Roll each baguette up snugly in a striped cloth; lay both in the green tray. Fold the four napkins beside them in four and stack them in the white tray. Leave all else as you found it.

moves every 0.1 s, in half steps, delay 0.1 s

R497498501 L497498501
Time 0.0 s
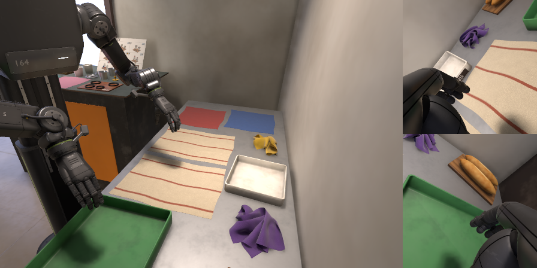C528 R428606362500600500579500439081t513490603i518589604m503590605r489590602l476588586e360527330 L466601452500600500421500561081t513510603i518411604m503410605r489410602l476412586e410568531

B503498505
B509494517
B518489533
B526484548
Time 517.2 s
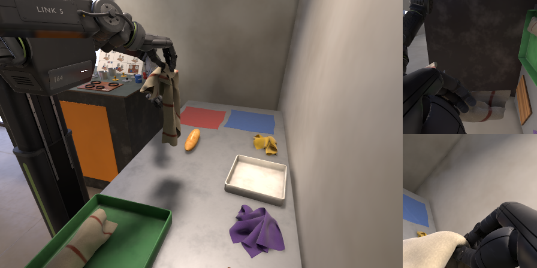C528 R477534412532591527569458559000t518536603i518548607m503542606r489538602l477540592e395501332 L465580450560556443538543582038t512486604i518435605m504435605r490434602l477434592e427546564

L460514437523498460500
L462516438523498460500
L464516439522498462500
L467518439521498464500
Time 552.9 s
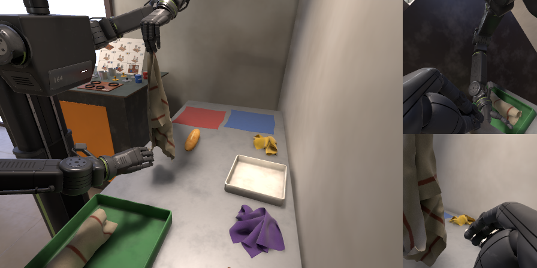C528 R455599393510562578590460520042t513512604i517567606m504567605r489567602l477569592e363561332 L461524431491599486554517583000t510463604i518461605m503459607r490461602l476460592e458497525

R502496524526510534500
R502496524526510534500
R502496524526512534500
R502496524526510534500
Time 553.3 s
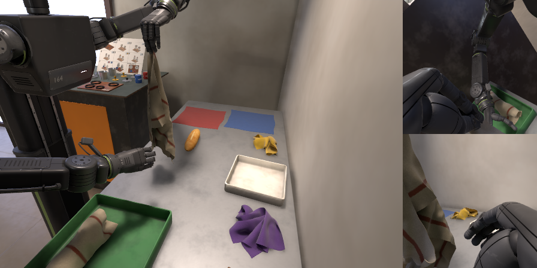C528 R455598397503550587597477510042t513512604i517567606m504567605r489567602l477569592e365561332 L461524431491599486554517583000t510463604i518461605m503459607r490461602l476460592e458497525

R500498528524510530500e510508506
R501502531521508527500
R500504535517508522500
R498508538511504516500
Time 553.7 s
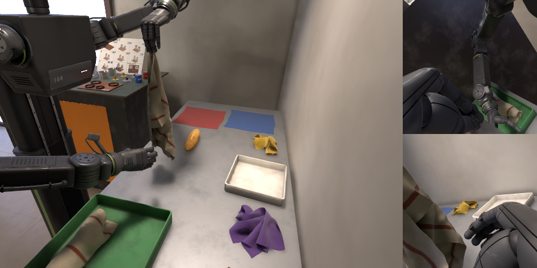C528 R456598402500538593600494502042t513512604i517567606m504567605r489567602l477569592e367562332 L461524431491599486554517583000t510463604i518461605m503459607r490461602l476460592e458497525

R499510541507504511500
R498510538
R499510534
R498508527
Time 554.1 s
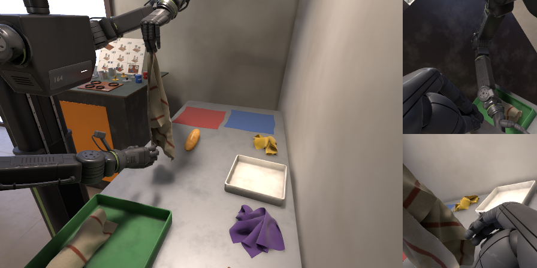C528 R456600409500533594600500500042t513512604i517567606m504567605r489567602l477569592e369563334 L461524431491599486554517583000t511463604i518461605m503459607r490461602l476460592e458497525

R498504520
R497502512
hold
hold
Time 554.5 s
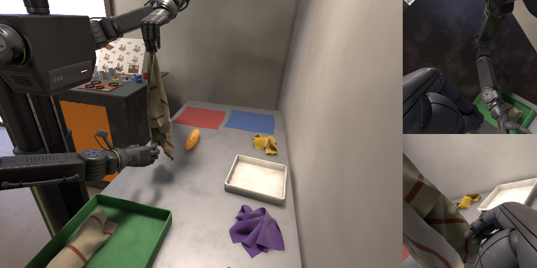C528 R456601412500534594600500500042t513512604i517567606m504567605r489567602l477569592e371565335 L461524431491599486554517583000t511463604i518461605m503459607r490461602l476460592e458497525

hold
R498500503
R499502509
R498504515
R498508522
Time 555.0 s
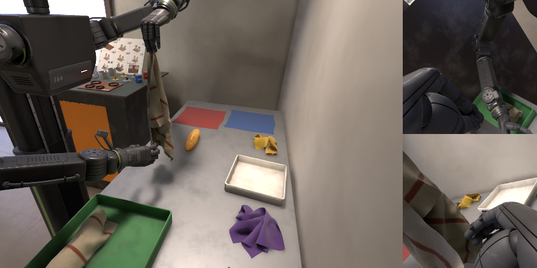C528 R456601412500533594600500500042t513512604i517567606m504567605r489567602l477569592e371565335 L461524431491599486554517583000t510463604i518461605m503459607r490461602l476460592e458497525

R497510528
R499512534
R499512534
R498512531
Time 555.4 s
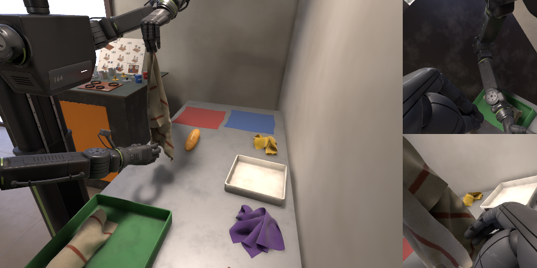C528 R456603417500533594600500500042t513512604i517567606m504567605r489567602l477569592e373567336 L461524431491599486554517583000t511463604i518461605m503459607r490461602l476460592e458497525

R497508524
R499506518
R498502511
hold
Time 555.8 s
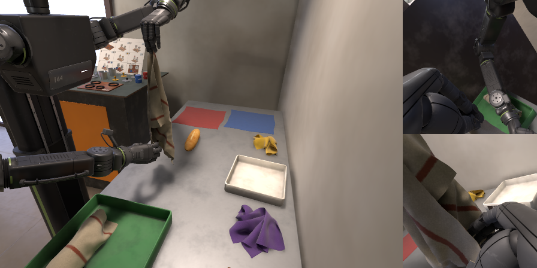C528 R456604421500533594600500500042t513512604i517567606m504567605r489567602l477569592e375568338 L461524431491599486554517583000t511463604i518461605m503459607r490461602l476460592e458497525

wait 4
R497500501
hold
hold
R498498499
hold
hold
hold
Rt500503500i500497500m500497500r500497500l500497500
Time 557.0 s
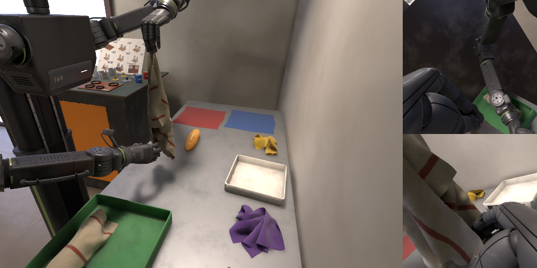C528 R456604421500534594600500500042t513512604i517567606m504567605r489567602l477569592e375568338 L461524431491599486554517583000t511463604i518461605m503459607r490461602l476460592e458497525

Rt500505500i500495500m500495500r500495500l500495500
Ri500495500m500495500r500495500l500495500
Rt500504500i500494500m500495500r500495500l500495500
Rt500504500i500494500m500495500r500494500l500495500
Rt500504500i500494500m500495500r500494500l500495500
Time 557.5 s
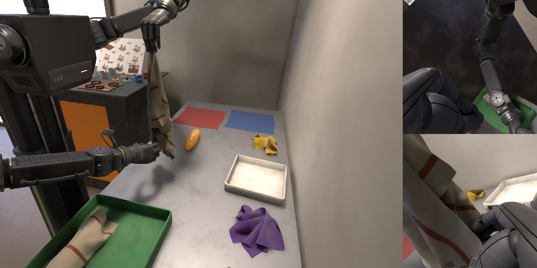C528 R456604421500534594600500500032t513517604i517561606m504561605r489562602l477563592e375568338 L461524431491599486554517583000t511463604i518461605m503459607r490461602l476460592e458497525

Rt500504500i500494500m500495500r500494500l500495500
Rt500504500i500494500m500495500r500494500l500495500
Rt500504500i500494500m500495500r500494500l500495500
Rt500504500i500494500m500495500r500494500l500495500
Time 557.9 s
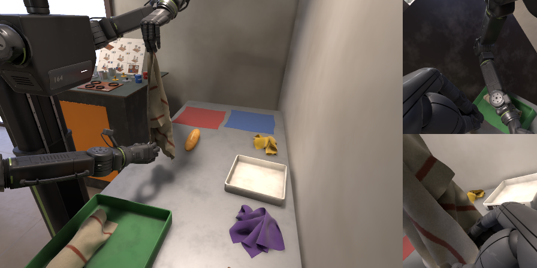C528 R456604421500534594600500500020t513521604i517553606m504555605r489554603l477556592e375568338 L461524431491599486554517583000t511463604i518461605m503459607r490461602l476460592e458497525

Rt499504500i500494500m500495500r500494500l500495500
Rt499505500i500493500m500494500r500494500l500495500
Rt500505500i500493499m500494500r500494499l500495500
Rt500505500i500493498m500494500r500494499l500495500
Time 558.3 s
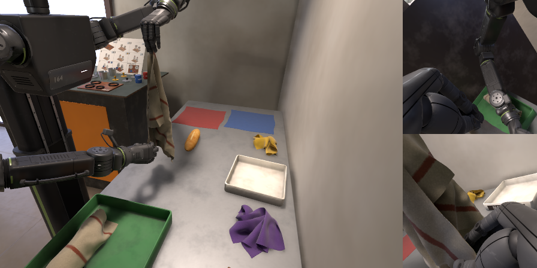C528 R456604421500534594600500500008t512526605i517546606m504548606r489546603l477550592e375568338 L461524431491599486554517583000t510463604i518461605m503459607r490461602l476460592e458497525

Rt500505500i500495498m500494499r500494500l500495500
Rt500505500i500497499m500494500l500495500
Rt500507499l500495500
Rt500508500m500497500
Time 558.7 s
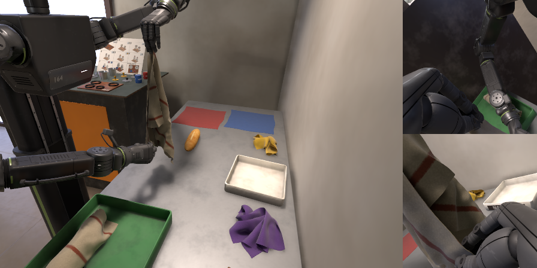C528 R456604421500534594600500500000t512530605i518541605m504541606r489539603l477544592e375568338 L461524431491599486554517583000t511463604i518461605m503459607r490461602l476460592e458497525

hold
Rt502515494i499493497m500495497
Rt503528488i498486494m501492495
Rt505535482i497481491m501489494
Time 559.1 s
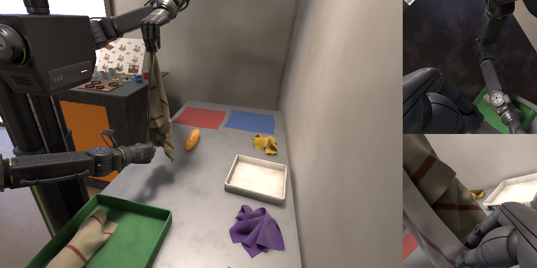C528 R456604421500534594600500500000t512533606i518542605m503540607r489539602l477540592e375568338 L461524431491599486554517583000t511463604i518461605m503459607r490461602l476460592e458497525

hold
Rt504533483
hold
hold
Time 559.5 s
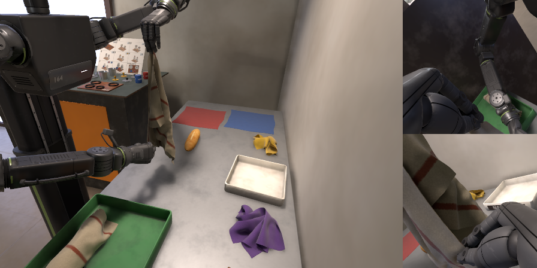C528 R456604421500533594600500500000t513536605i519542605m505541607r489539602l477540592e375568338 L461524431491599486554517583000t510463604i518461605m503459607r490461602l476460592e458497525

Rm500489493
hold
hold
hold
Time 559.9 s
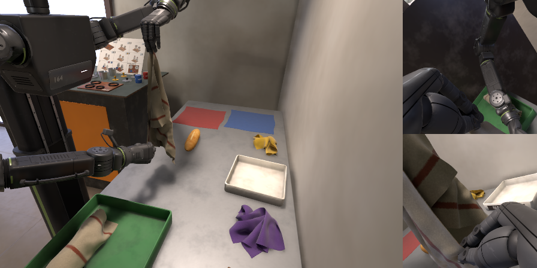C528 R456604421500534594600500500000t512537605i519541605m503541607r489539602l477540592e375568338 L461525431491599486554517583000t510463604i518461605m503459607r490461602l476460592e458497525

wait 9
R498496496498498499500 L498500503
R497492489497494498500 L496502507500498500500
R499484478491490495500 L496506511
R499476467488486493500 L495510516500496500500
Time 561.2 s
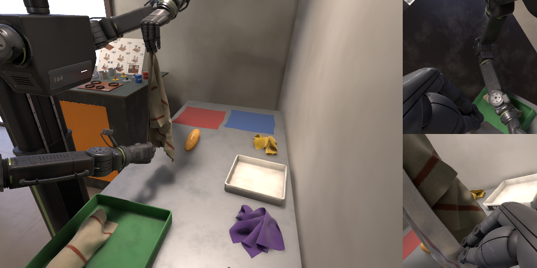C528 R455604420499534594600500501000t512537605i519541605m502541607r489539602l477540592e375568338 L461525432491599486553517583000t511463604i518461605m503459607r490461602l476460592e458497526

R499468455483480493500e510454471 L495514520501494498500
R499462443480476491500e511446469 L495516525501494498500
R499456434477472489500 L494516526503492499500
R499454430475470488500t505529484 L494518529503492499500
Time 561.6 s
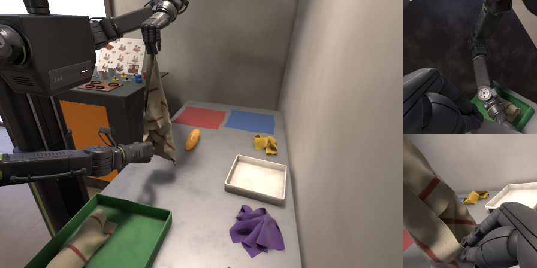C528 R455600413492542590599496511000t512538605i519542605m502540606r489539602l477540592e376561333 L461527434492599486551517585000t511463604i518461605m503459607r490461602l476460592e457498529

R499452430475468488500 L493520531503492499500
R500452428474468489500 L493520531501492498500
R501452431475468488500 L493522531501492498500
R504452435473470486500 L493522531503492499500
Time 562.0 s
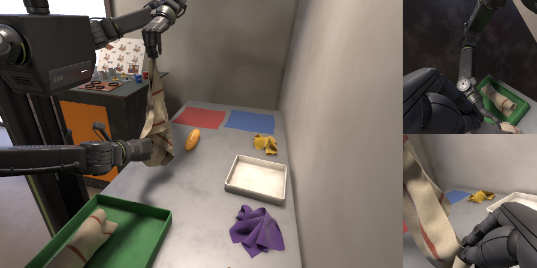C528 R455593401480556581595492529000t512538605i519542606m502540606r489539602l477540592e376553329 L460530439493599486547515587000t511463604i518461605m503459607r490461602l476460592e455500534

R511452446472474484500 L493526531503492499500
R523454458472478484500 L492528533503490499500
R536456475473482479500 L490534533504490498500e482506531
R548456489472486477500 L488540532505490499500
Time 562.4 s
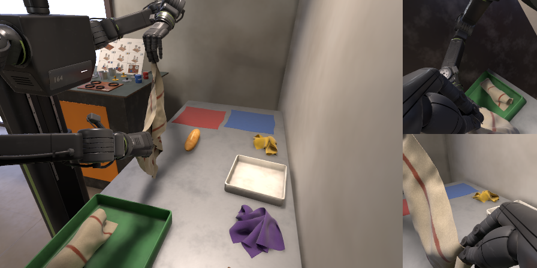C528 R457585390474569567589490545000t512538605i519542606m502540606r489539602l477540592e378547328 L460535444494599487542514590000t511463604i518461605m503459607r490461602l476460592e453502540

R562458504472490472500 L487544534505490499500
R570460516472492469500 L487546534505488499500
R576460521473494468500e562484518 L487548534505488499500
R576460524474496466500e561484519 L485550533505488499500
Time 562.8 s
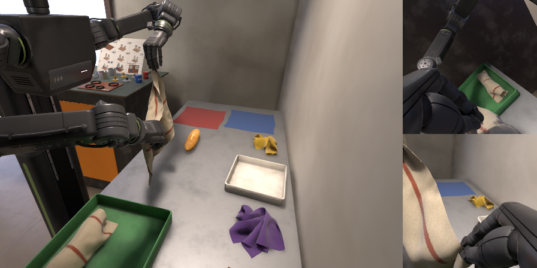C528 R467579389481582553583485553000t512539604i519543606m502540606r489539602l477540592e386545329 L458542449496599490537511592000t511463604i518460605m503459607r490461602l476460592e450504546

R578460525474496466500e561482522 L485550533505488499500
R577464527475496467500e562482525 L483550532506488497500
R574466532476498470500e560486528 L484546530506490497500
R570472539479498473500e562486532 L486542527505490499500
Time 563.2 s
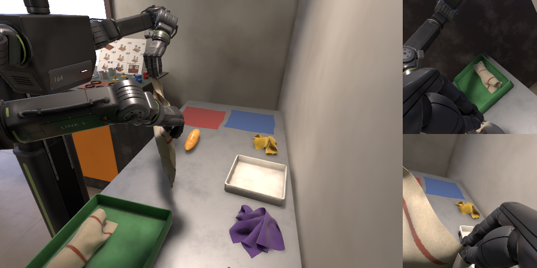C528 R481573393496592540578478559000t512539604i519543606m502540606r489539602l477540592e397542333 L456551455497600493530508595000t511463604i518460605m503459607r490461602l476460592e446506551

R567478549483500478500 L487536522504492498500
R563484555486500480500 L487532518503492499500
R557490564490502485500 L487528513503494499500
R556494570492502486500 L489526510503494499500
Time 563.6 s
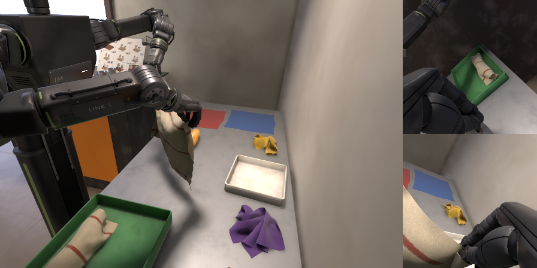C528 R493570400507595530574475562000t512539604i519543606m502540606r489539602l477540592e407540338 L454557459499600495525505597000t511463604i518460605m503459607r490461602l476460592e443509554

R553498575494504490500 L489522507503496499500
R552500577494504490500 L490520506503496499500
R552498577496504491500 L490520506503496499500
R552500577495502492500 L490520506503496499500
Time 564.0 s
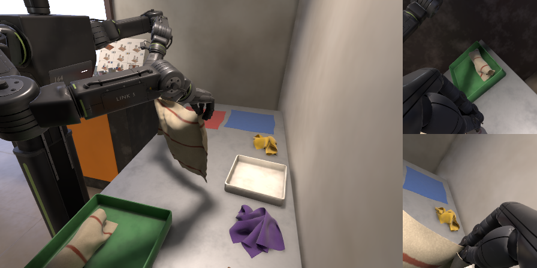C528 R503569411514596526574473562000t512539604i519543606m502540606r489539602l477540592e417540347 L453562461499600496523504597000t511463604i518460605m503459607r490461602l476460592e442511556

R552500577495502492500e553490568 L490520506503496499500
R552500577496504491500 L490520506503494499500
R550498576496504491500 L490520506503494499500
R548500572496504491500 L490520506503496499500e499500502
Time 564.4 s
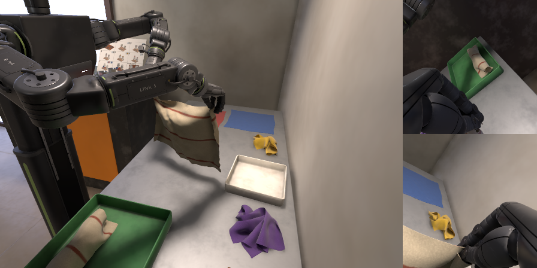C528 R512569424518596523573472562000t512539604i519543606m502540606r489539602l477540592e426538358 L452565462500600498520502598000t511462604i518460605m503459607r490461602l476460592e442512556

R541498564 L491518504503496499500e501496498
R534500553497502494500 L492514502
R524500538 L495510501503498499500
R515500525 L495506501
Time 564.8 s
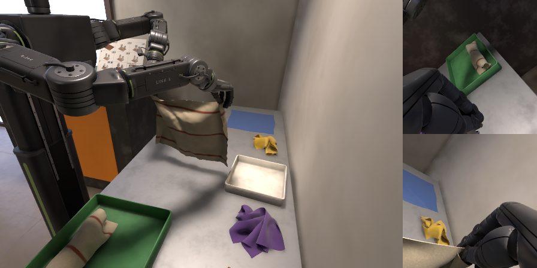C528 R520569435522595520573470562000t512539604i519543606m502540606r489539602l477540592e432537370 L451569463500600499518501598000t511462604i518460605m503459607r490461602l476460592e442512557

R506500513499502497500 L496502500
hold
hold
hold
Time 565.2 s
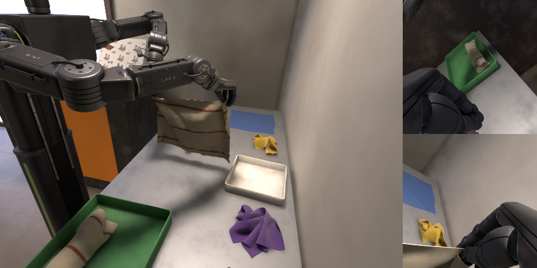C528 R523569439523595520573470561000t512539604i519543606m502540606r489539602l477540592e434537374 L450570463500600500517500598000t511462604i518460605m503459607r490461602l476460592e442512557

hold
hold
L497500498
R495498497 L496500495
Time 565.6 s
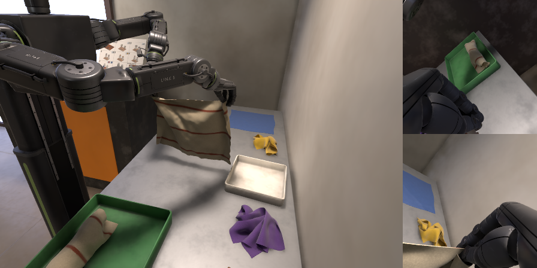C528 R523569439523595519573470561000t512539604i519543606m502540606r489539602l477540592e434537374 L450569463500600500517500598000t511462604i518460605m503459607r490461602l476460592e442512557

hold
hold
R497498498 L497498498
hold
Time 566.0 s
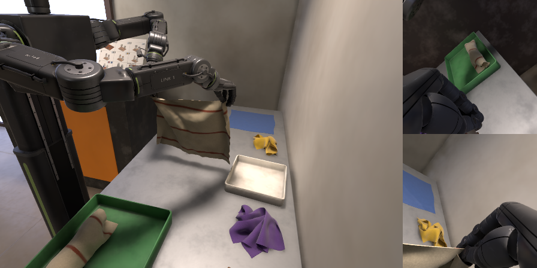C528 R523569438523595519573470561000t512539604i519543606m502540606r489539602l477540592e434537373 L450570463500600500517500598000t511462604i518460605m503459607r490461602l476460592e442511556

hold
hold
hold
hold
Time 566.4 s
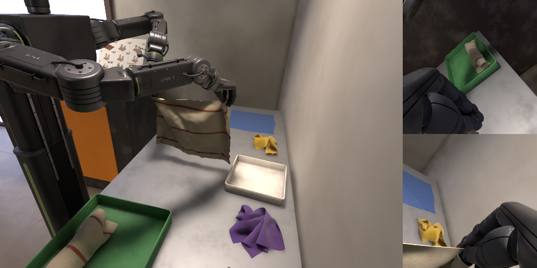C528 R523569438523595519573470561000t512539604i519543606m502540606r489539602l477540592e434537373 L450570463500600500517500598000t511462604i518460605m503459607r490461602l476460592e442511556

hold
hold
hold
hold
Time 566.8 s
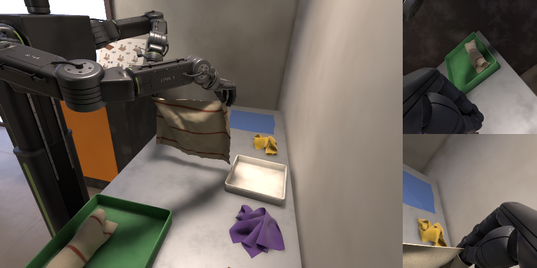C528 R523569438523595519573470561000t512539604i519543606m502540606r489539602l477540592e434537373 L450570463500600500517500598000t511462604i518460605m503459607r490461602l476460592e442511556

hold
hold
R496502502 L495502501
R496508507 L492508505
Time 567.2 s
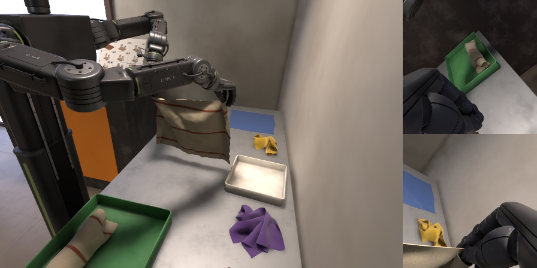C528 R523569438523595519573470561000t512539604i519543606m502540606r489539602l477540592e434537373 L450570463500600500517500598000t511462604i518460605m503459607r490461602l476460592e442511556

R495518516 L487518511498502499500
R493526524 L481526517497504501500
R491536527 L475538518496504500500
R489544526 L472546516495506501500
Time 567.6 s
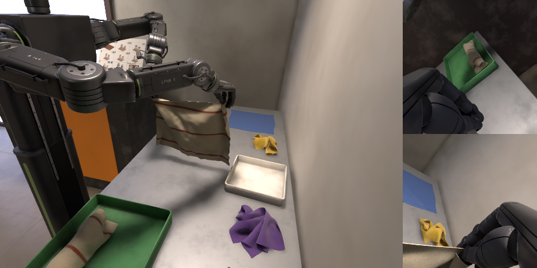C528 R522572441523595519573470561000t512539604i519543606m502540606r489539602l477540592e434538375 L449572464500600499518501598000t511462604i518460605m503459607r490461602l476460592e440513558

R486552515500502500500 L471552506
R485556503 L471554494495504501500
R482556483500504500500 L474558478
R482558468 L475558464495500501500
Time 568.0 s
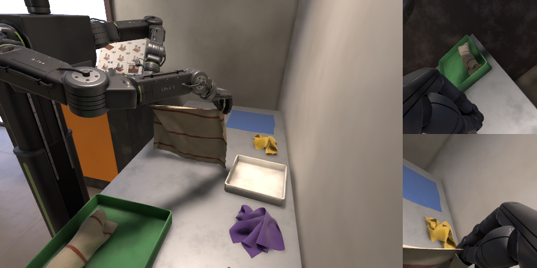C528 R521580444523595519573470561000t512539604i519543606m502540606r489539602l477540592e434543377 L445580466499600496521504598000t511462604i518460605m503459607r490462602l476460592e439518560

R483556455498504499500e482524471 L475558455495498501500
R481558449500504500500e478522466 L475558448495496501500e552520447
R480556447500506500500 L476558446495496501500
R479556446500506500500 L474558445495496501500
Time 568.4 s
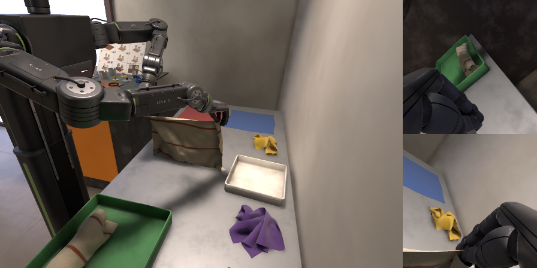C528 R518590438524595518575470560000t512539604i519543606m502540606r489539602l477540592e431547372 L442591460499600493521507598000t511463604i518460605m503459607r490462602l476460592e446521553

R479558446499506502500 L474558445493498500500
R480558444 L474558445493498500500
R480556447499504502500 L476556446493496500500
R481556445498506499500 L477556445495496501500
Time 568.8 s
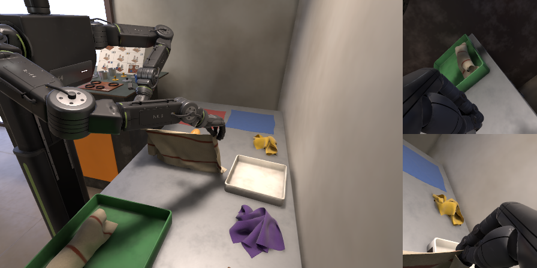C528 R515600430524596518576470557000t512539604i519543606m502540606r489539602l477540592e426552367 L438600451498600490519510598000t511463604i518460605m503459607r490462602l476460592e453529544

R481554445498506499500 L477556445495496501500
R480556444499506502500 L476556442495496501500
R482554440499506502500 L476556442495494501500
R482554440 L476556442
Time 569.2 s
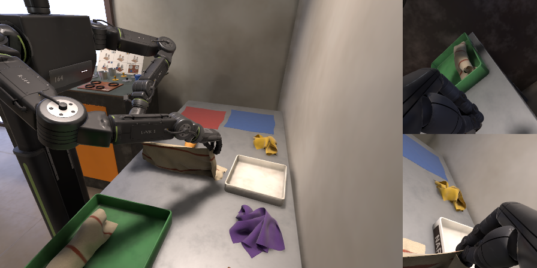C528 R512610421524596516578471555000t512539604i519543606m502540606r489539602l477540592e422556363 L435610441498599488517513598000t510462604i518460605m503458607r490462602l476460592e456542537

R481552438499506502500 L479554441496494500500t506473485
R481552438499506502500 L479554441497494501500
R481550438497506501500 L480552439497494501500
R483550439497506501500 L480552439497494501500
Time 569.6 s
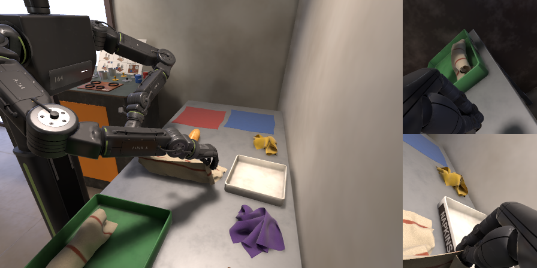C528 R509619411523596515580472553000t512539604i519543606m502540606r489539602l477540592e418559360 L432619432498599486515515598000t510462604i518460605m503458607r490462602l476460592e455554528

R483550439497506501500 L479552441498494499500
R483550439499506502500 L479552441497494498500
R483548439499506502500 L479552441497494498500
R483544441 L481548442497494501500
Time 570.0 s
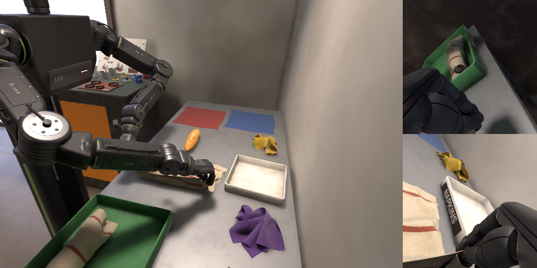C528 R507628401523596514582473551000t512539604i519543606m502540606r489539602l477540592e414563358 L429628422498599485512515598000t510462604i518460605m503458607r490462602l476460592e452565519

R484538444500504500500 L480542444
R485534447500504500500 L480534447497496501500
R486526450 L482528452
R487518455 L486522457
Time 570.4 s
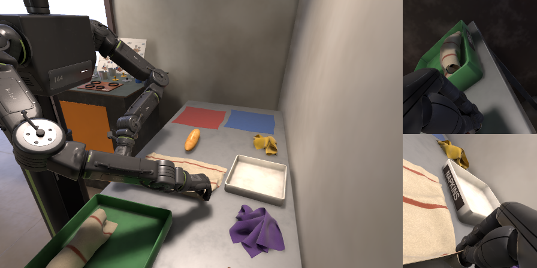C528 R504635392522597513583474549000t512539604i519543606m502540606r489539602l477540592e410567358 L426636412498599484509517598000t510462604i518461605m503458607r490462602l476460592e448573511

R490510462498502499500 L486516464
R493506468 L489510471e495508465
R495502476 L492506479
R495500485 L493504484
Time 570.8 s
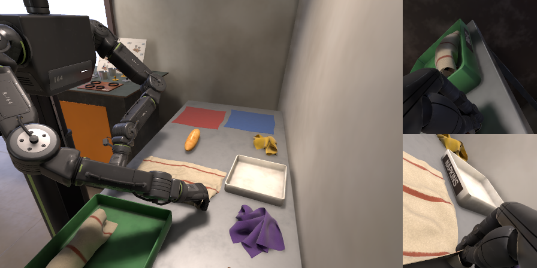C528 R502638385523597513583474549000t512539604i519543606m502540606r489539602l477540592e407570357 L425639406498599483509517598000t510462604i518461605m503458607r490462602l476460592e446576504

R498498492
hold
L497498501
hold
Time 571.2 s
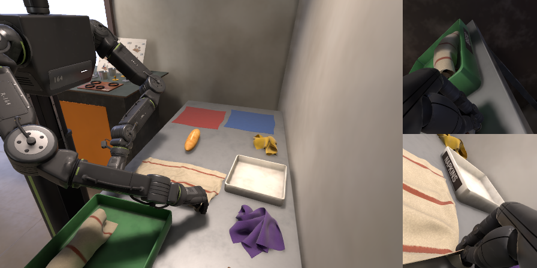C528 R501639383523597513584474549000t512539604i519543606m502540606r489539602l477540592e407570357 L424640403499598483509517598000t510462604i518461605m503458607r490462602l476460592e445576502

hold
R502496501500500500500t504524487i497483492m502493495r500501500l499501500 Lt506477488i498512494m501510494r499498501l500498500
Rt502508495i499496497m501503498r500507500l498506501 Lt504492496i500500499m501499498r499492501l499491501
Rt500488500i500509500m500514500r499515500l499515501 Lt503511500i500487501m501489498r499484501l499483501
Rt500481501i499514500m499516500r500515500l500516500 Lt502518501i500483501m502485499r499483500l500482500
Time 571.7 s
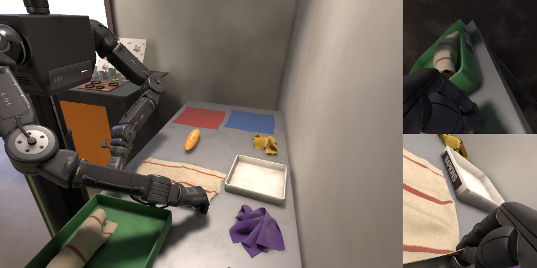C528 R501639382522597512584474549000t513539604i519545606m504543605r489543602l476544593e407570357 L424640403499598483509517598000t512463604i518458605m502456607r489457603l476455593e445576502

Rt500480500i498515499m500515499 Lt501518501i499483500m501485499r501488500l501491499
Rt500488500i499509499m500508499r501508500 Lt500511501i499491500m501492500r501493499l501494499
Rt500496500i500503500m500502500l501504499 Lt500503500
Li500501500
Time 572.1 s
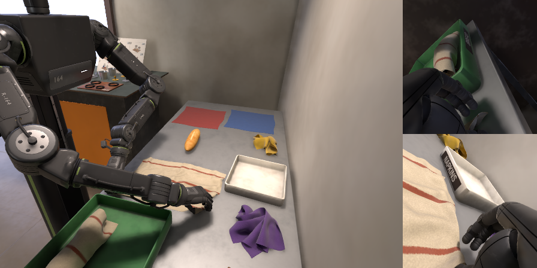C528 R502639382523597513584474549028t513519604i518559605m503559605r490557602l476558592e407570357 L424640403498598483509517598028t513481605i517441605m504441605r489442602l477441592e445576502

Rt500501500
Rl500501500
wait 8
R498496503 L500500504
R499496506
hold
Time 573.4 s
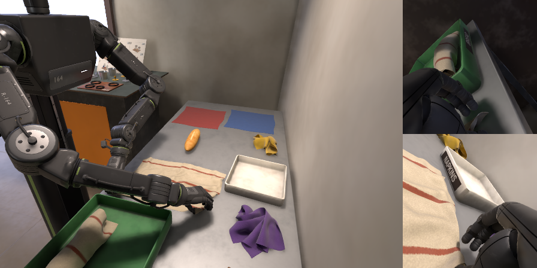C528 R502639382523597513584474549027t513520604i518559606m503558605r490559602l477561592e407570357 L424640404498598483508517598026t513480604i518442605m504441605r490441602l477439592e445576502

hold
hold
hold
R497488498 L499490502
R495478497 L499480502
